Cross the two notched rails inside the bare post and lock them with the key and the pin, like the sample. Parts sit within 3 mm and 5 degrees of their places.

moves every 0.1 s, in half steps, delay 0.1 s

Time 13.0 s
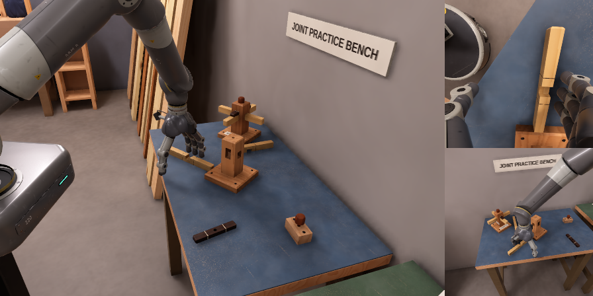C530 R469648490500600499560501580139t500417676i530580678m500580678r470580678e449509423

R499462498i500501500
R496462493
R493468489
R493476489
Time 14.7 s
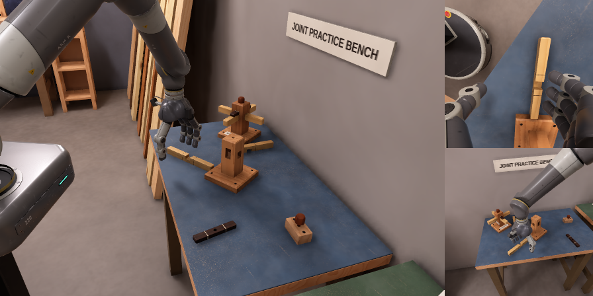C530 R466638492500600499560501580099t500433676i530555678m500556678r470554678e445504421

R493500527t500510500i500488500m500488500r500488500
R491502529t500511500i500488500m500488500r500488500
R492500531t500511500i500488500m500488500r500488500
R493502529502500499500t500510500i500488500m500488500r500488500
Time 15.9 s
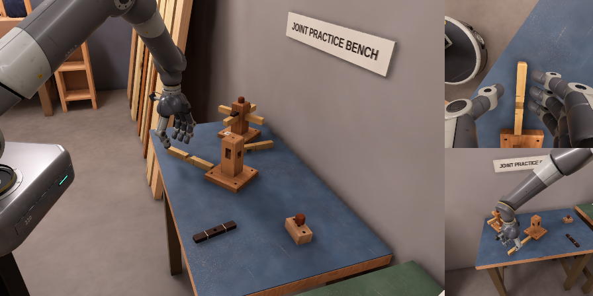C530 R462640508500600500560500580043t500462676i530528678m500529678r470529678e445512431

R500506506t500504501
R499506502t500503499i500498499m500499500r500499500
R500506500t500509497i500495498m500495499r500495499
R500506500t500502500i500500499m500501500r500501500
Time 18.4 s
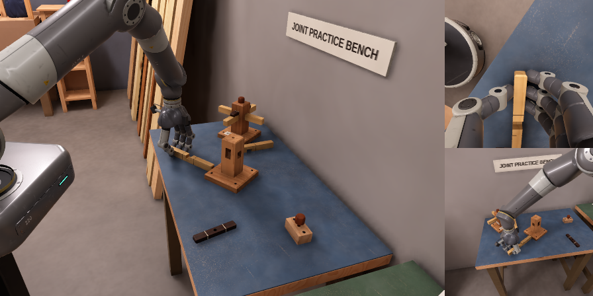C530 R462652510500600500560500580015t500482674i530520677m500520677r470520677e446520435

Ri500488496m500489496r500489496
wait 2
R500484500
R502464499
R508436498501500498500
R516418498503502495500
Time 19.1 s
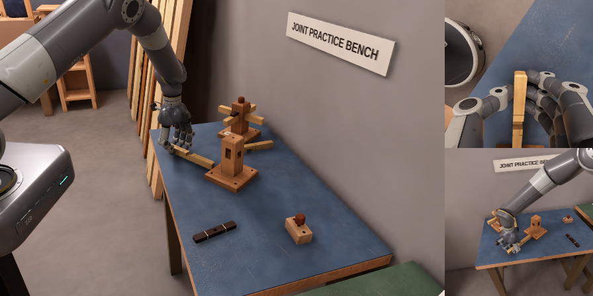C530 R462647510500600500560500580014t500482674i530519677m500520677r470520677e445515432

R528422495503502495500
R535442491501500498500
R530468490
R520488490499500498500
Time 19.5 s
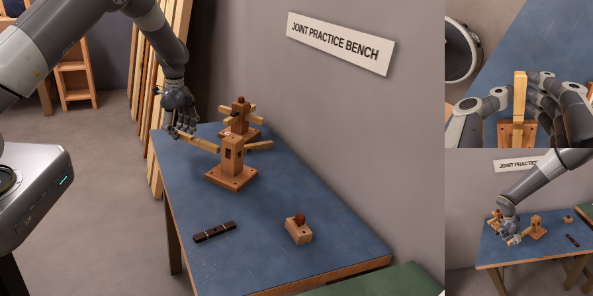C530 R468632508503600503560496580014t500482674i530519677m500520677r470520677e444508427

R511496495
hold
hold
hold
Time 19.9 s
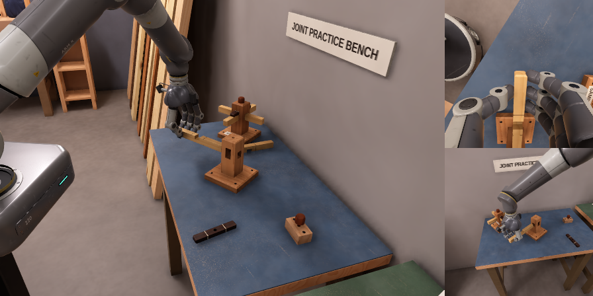C530 R470631507504600502560496580014t500482674i530519677m500520677r470520677e444508426

R503500497
R505500495501500502500
R506500492
R508498492
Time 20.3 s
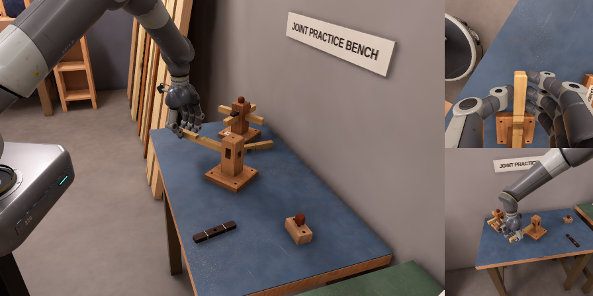C530 R471631507503600503560496580014t500482674i530519677m500520677r470520677e445508426

R511498493
R512500491
R517500487
R521498484
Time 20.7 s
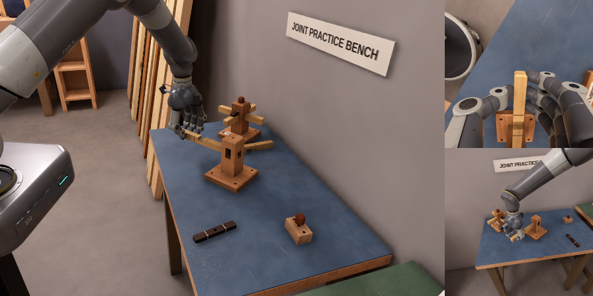C530 R474631504503600503560496580014t500482674i530519677m500520677r470520677e446508424

R524500481
R527500478
R532500475
R536500472
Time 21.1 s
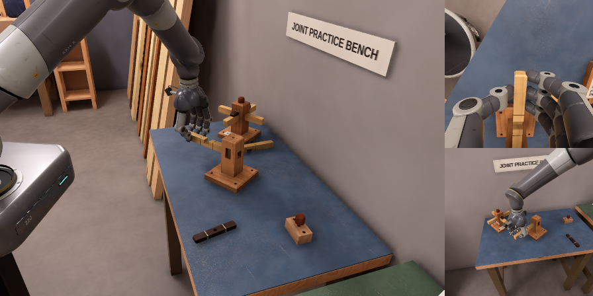C530 R480631500503600503560496580014t500482674i530519677m500520677r470520677e448507422

R539500469
R540500471
R538500471
R534502472
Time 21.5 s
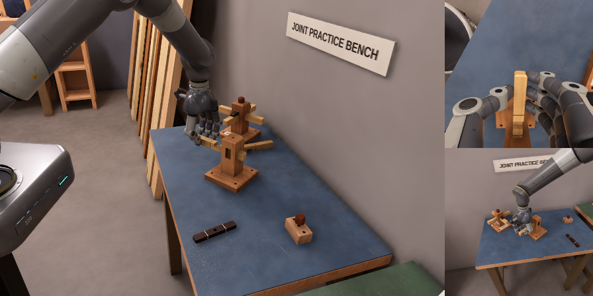C530 R488631494503600503560496580014t500482674i530519677m500520677r470520677e451507418

R532500475
R529500478
R526500481
R521500484
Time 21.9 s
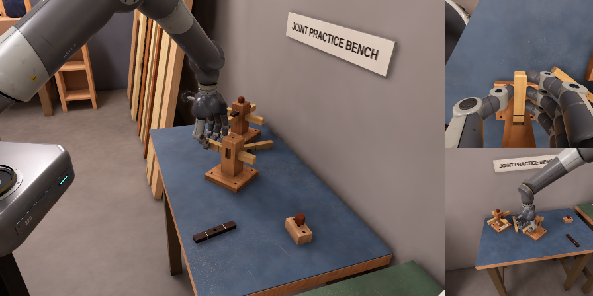C530 R496631488503600503560496580014t500482674i530519677m500519677r470520677e454507414

R515500488
R512500491
R509500494
R505500496
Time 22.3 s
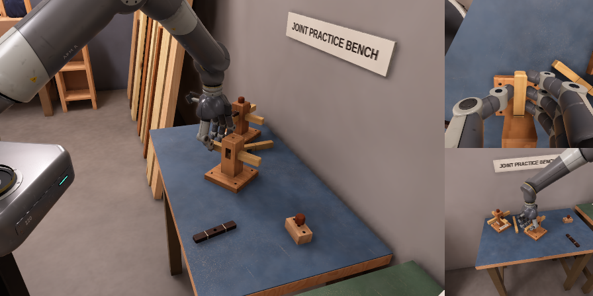C530 R498631486503600503560496580014t500482674i530519677m500519677r470520677e455508413

Rt500518493i500488496r500488496
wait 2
Rt500509496i500494498m500495498r500494498
Rt500500499i500499500m500499500r500500501
Rt500499500i500501500m500502500r500502500
Rt500498500i500503500m500503500r500503500
Rt500497500i500504500m500504500r500504500
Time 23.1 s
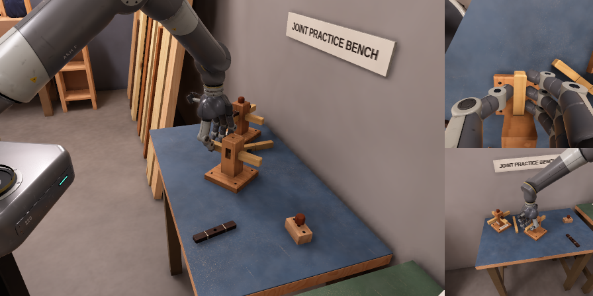C530 R499631486503600502560496580018t500480675i530521678m500521678r470522678e455508413

Rt500493500i500506500m500506500r500506500
Rt500492501r500504500
Ri500504500r500503500
Rt500496501
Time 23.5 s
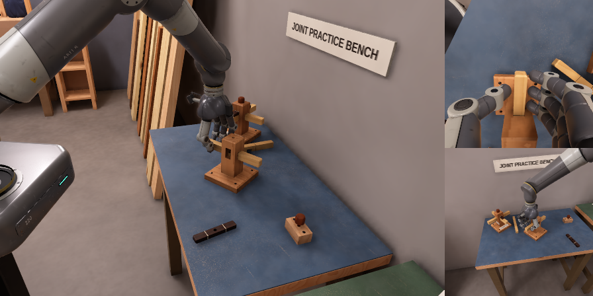C530 R499631486503600503560496580029t500474675i530526678m500526678r470526678e455508413

hold
hold
Rt500499500
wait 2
R497486503t500491500i500508500m500509500r500509500
R496468507t500483500i500517500m500517500r500517500
R498440515502492499500t500483500i500517500m500517500r500517500
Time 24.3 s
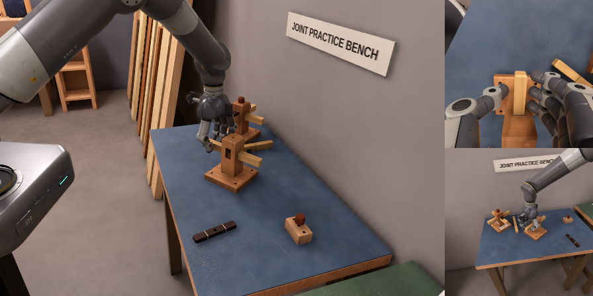C530 R498629486503600503560496580040t500467676i530531678m500531678r470531678e454506412

R501418520502482499500
R511404524502470499500
R516402529502460499500e499490488
R524420529502460499500e507504496
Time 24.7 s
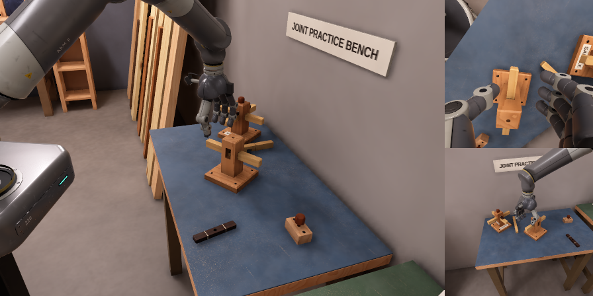C530 R500610491503600505545494589068t500453676i530545678m500545678r470545678e451502409

R529446529502466499500e512516507
R529484531502470499500
R532516533502470499500
R531552531502464501500
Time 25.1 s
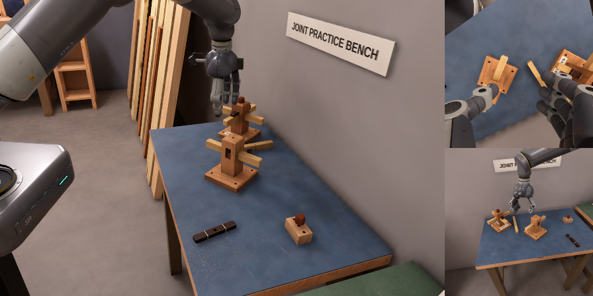C530 R505601497503600507523492597069t500453676i530545678m500545678r470545678e454505411

R530578527502456499500
R527594524504452499500
R522598521504452501500
R521598517504458501500
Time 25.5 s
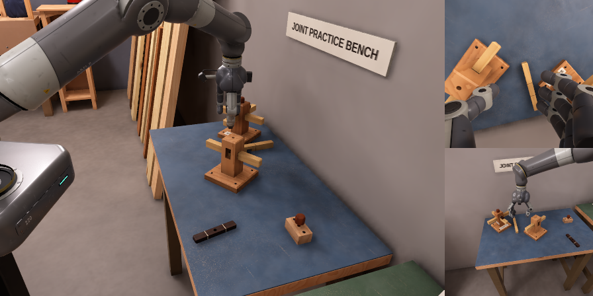C530 R511616504499600509491491599069t500453676i530545678m500545678r470545678e462520417

R519594516504466499500
R513580511504480499500
R508562508502490499500
R506542507
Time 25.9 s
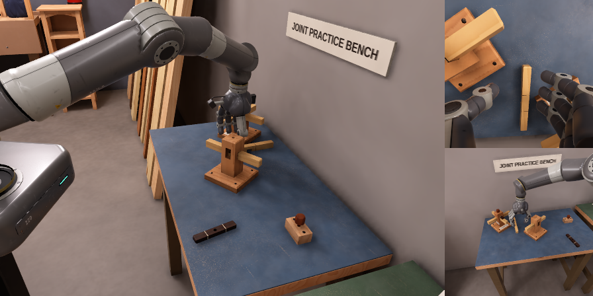C530 R515638507495599510465489593069t500453676i530545678m500545678r470545678e468538422

R501526504
R500510500
hold
hold
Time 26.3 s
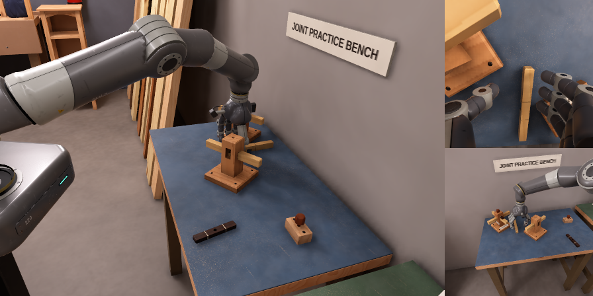C530 R516643508495599510464489593069t500453676i530545678m500545678r470545678e468540423

hold
R501510502499500498500
R501522504
R499528504497500497500
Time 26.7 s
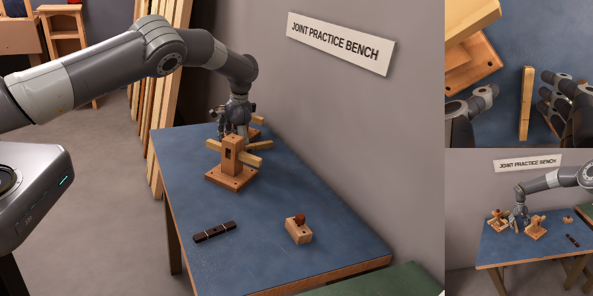C530 R516644508496599510464489593069t500453676i530545678m500545678r470545678e468542424

R499528502493500498500
R497522503493500496500
R499518502493500496500t500501500
R500514500491500496500t500504500i500498500m500498500r500498500
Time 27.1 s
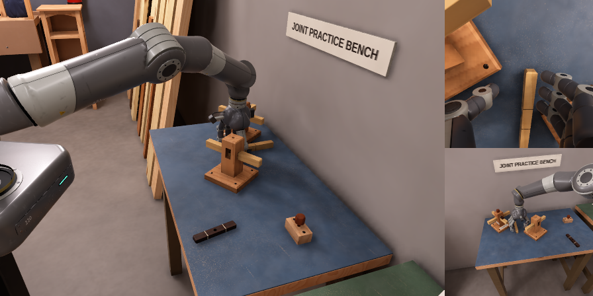C530 R516650509499600505464495593069t500453676i530545678m500545678r470545678e466546428

R500510500493500498500t500503500i500497500m500497500r500497500
R499504502495500497500t500504500i500498500m500498500r500498500
R500502500t500509499i500495500m500495500r500495500
Rt500502500i500499500m500499500r500499500
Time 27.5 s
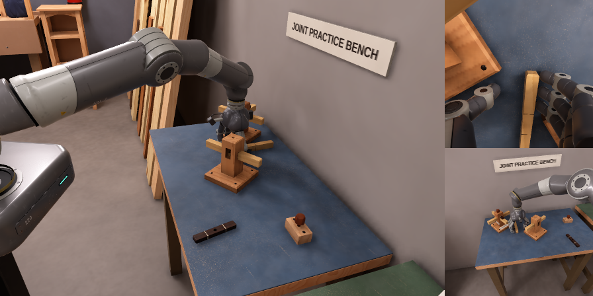C530 R516652509500600501464500593064t500456676i530543678m500543678r470543678e465548431

Rt500498500
Rt500503500i500496500m500497500r500496500
Rt500512500i500488500m500489500r500488500
Rt500512500
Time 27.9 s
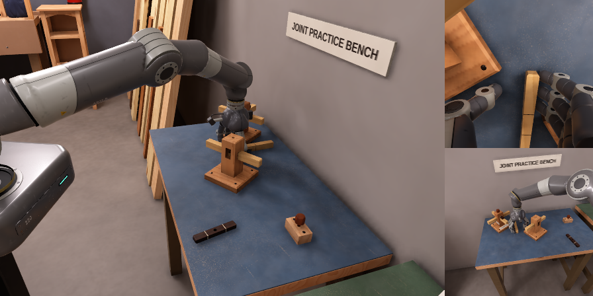C530 R516652509501600500464500593060t500458676i530541678m500542678r470541678e465548431

Rt500512500i500488500m500488500r500488500
Rt500510500i500489500m500489500r500489500
Rt500504500i500495500m500490500r500495500
Rt500504500i500495500m500496500r500495500
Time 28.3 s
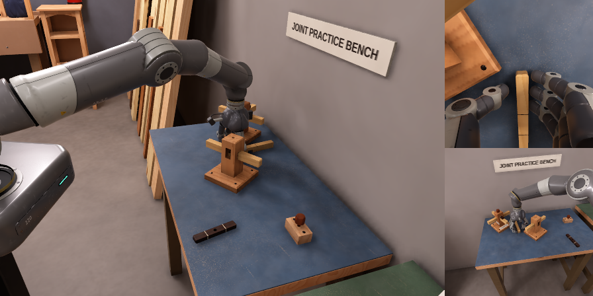C530 R516652509501600500464500593030t500473676i530525678m500526678r470526678e465548431

Rt500501500i500499500m500501500r500499500
Rt500505498i500497499m500500499r500497499
Rt500511497i500494499m500496499r500494499
Rt500514495i500492498m500493498r500492498
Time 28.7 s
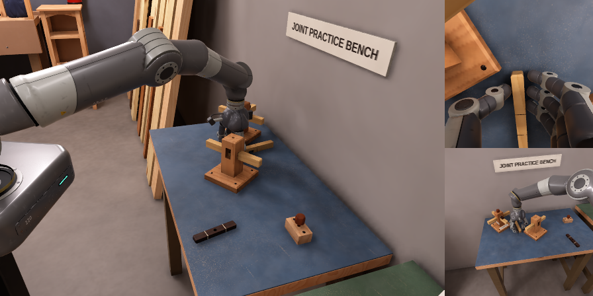C530 R516652509501600500464500593024t500476675i530523678m500524677r470523678e465548431

Rr500493498
Rt500511496i500493497m500493498r500492497
Rt500515494i500490496m500491497r500489496
Rr500488496
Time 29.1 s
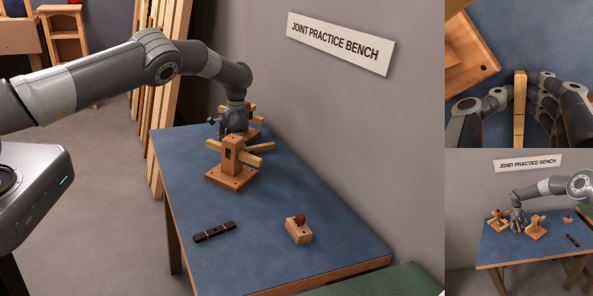C530 R516652509501600500464500593015t500481673i530519677m500520677r470521677e465548431

Rt500516494i500490497m500491498
hold
hold
R499486498t500517493m500491497
R500470500
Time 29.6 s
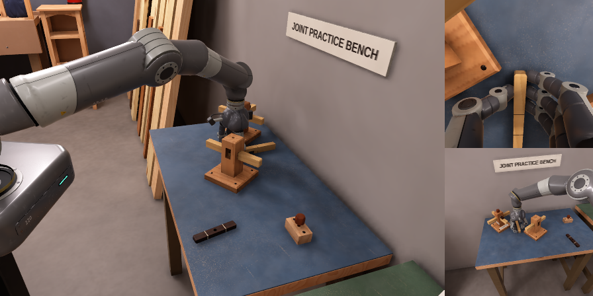C530 R516651509501600500464500593014t500482674i530519677m500520677r470520677e465547431

R500444500
R499422498
R495406491
R488404480500498500500e495432468
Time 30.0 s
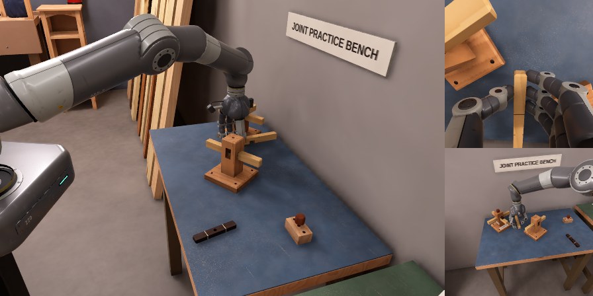C530 R515635508501600501464500593014t500482674i530519677m500520677r470520677e463537429

R473412462500494500500
R458426445501492502500
R443442437501488502500
R432456432498486501500
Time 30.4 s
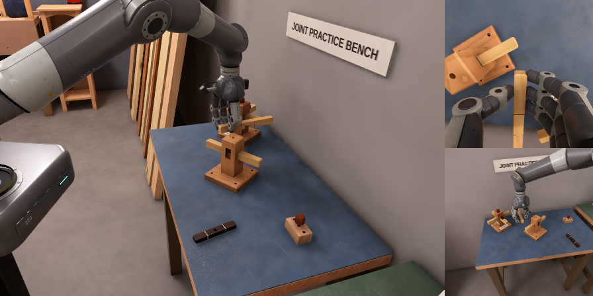C530 R507619498501600502458499591014t500482674i530519677m500520677r470520677e461517415

R424468434499484502500
R422474434501482502500
R420482435501482502500
R418486435501482502500
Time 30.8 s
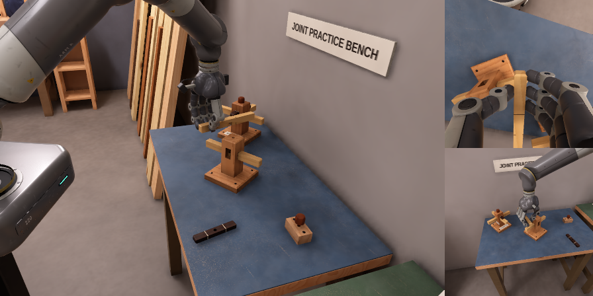C530 R490613483501600502447499585014t500482674i530519677m500520677r470520677e453499401

R419492433501480502500
R421496430499480502500
R428502426499482502500
R439510421501482502500
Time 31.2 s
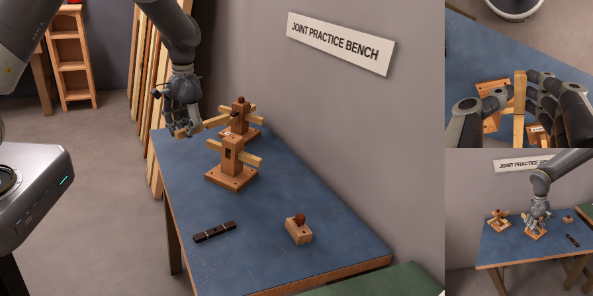C530 R473612468501600502435498576014t500482674i530519677m500520677r470520677e442488390

R457518412501482502500e471472446
R477526407501482502500
R504534410501484502500t500516493i500489496m500490496
R527538416501486502500
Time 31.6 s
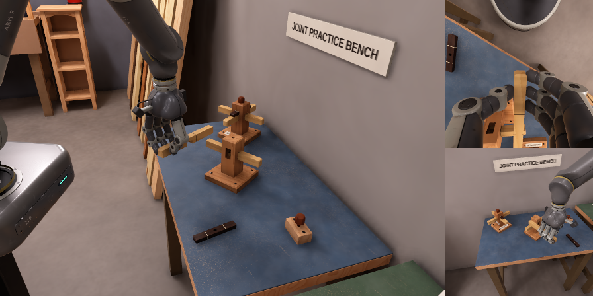C530 R467618448500600504425498566014t500482674i530519677m500519677r470520677e437483378

R542538426501490502500
R548536439501494502500
R544530457
R539524475498498499500
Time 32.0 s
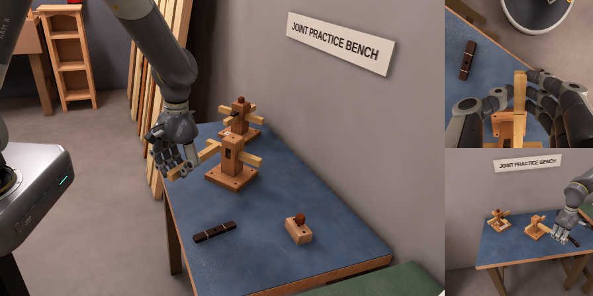C530 R477626434498600504422496562014t500482674i530519677m500519677r470520677e443486371

R528516490
R517508502
R507502502
hold
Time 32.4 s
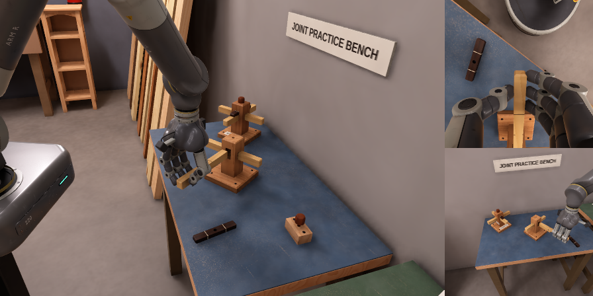C530 R481628433499600503421497562014t500482674i530519677m500519677r470520677e447488372

hold
R503498503502502499500
R508496506502502501500
R508498508
R506500509
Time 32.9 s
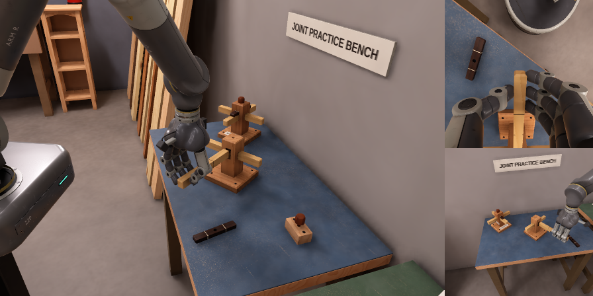C530 R482628434498600504422496562014t500482674i530519677m500519677r470520677e448489372

R507500511
R509498512
R512498515
R514500519
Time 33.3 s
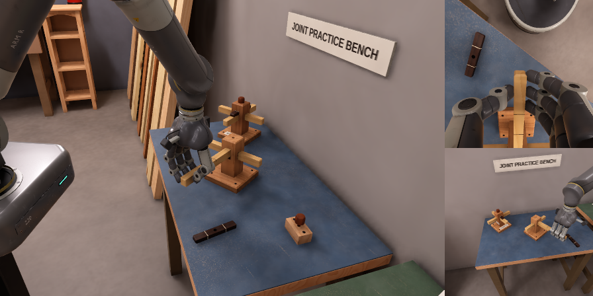C530 R484628436498600504422496562014t500482674i530519677m500519677r470520677e449490373

R517500524t500515494r500488496
R522498529
R526498534
R527500536
